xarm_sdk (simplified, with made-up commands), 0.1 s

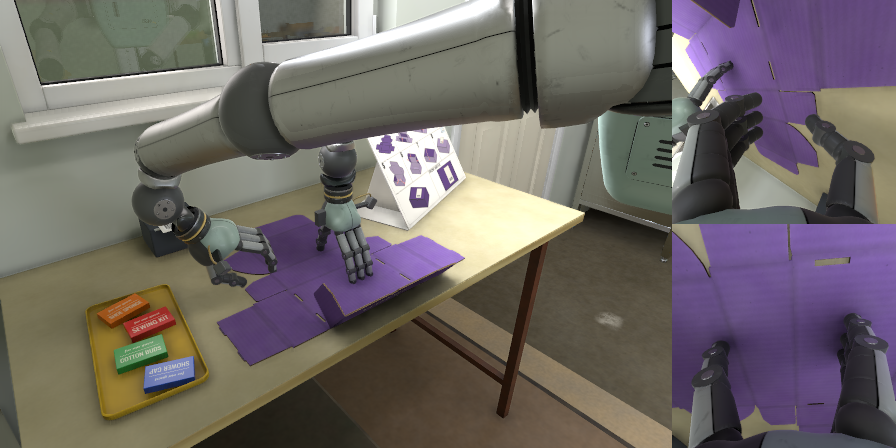R 596 -11 17, -1 0 -100, -98 20 1, 126, tips 0 -76 145, 23 74 147, 0 74 147, -23 74 147. L 636 194 74, -14 -60 -79, 46 67 -58, 50, tips 0 35 145, 23 -33 146, 0 -33 147, -23 -33 147. Base. Camera 35 621 544, 59 -66 -46, -75 -66 -2
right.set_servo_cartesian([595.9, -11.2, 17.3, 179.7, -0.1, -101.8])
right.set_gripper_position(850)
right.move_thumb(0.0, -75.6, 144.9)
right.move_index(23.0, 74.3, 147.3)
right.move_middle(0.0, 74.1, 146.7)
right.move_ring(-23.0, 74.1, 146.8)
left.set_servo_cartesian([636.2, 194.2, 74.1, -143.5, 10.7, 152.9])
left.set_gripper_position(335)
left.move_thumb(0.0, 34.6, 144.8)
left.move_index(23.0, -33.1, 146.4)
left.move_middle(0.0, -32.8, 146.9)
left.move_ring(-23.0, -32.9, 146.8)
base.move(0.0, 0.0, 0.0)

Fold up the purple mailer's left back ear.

right.set_servo_cartesian([593.6, -11.9, 6.1, 180.1, -0.1, -101.3])
right.set_gripper_position(789)
right.move_thumb(0.0, -71.1, 146.8)
right.move_index(23.0, 68.4, 148.3)
right.move_middle(0.0, 69.3, 148.5)
right.move_ring(-23.0, 70.2, 148.3)
left.set_servo_cartesian([646.3, 193.9, 68.0, -139.1, 8.1, 161.1])
left.set_gripper_position(334)
left.move_thumb(0.0, 35.0, 144.8)
left.move_index(23.0, -32.5, 146.6)
left.move_ring(-23.0, -33.8, 147.6)
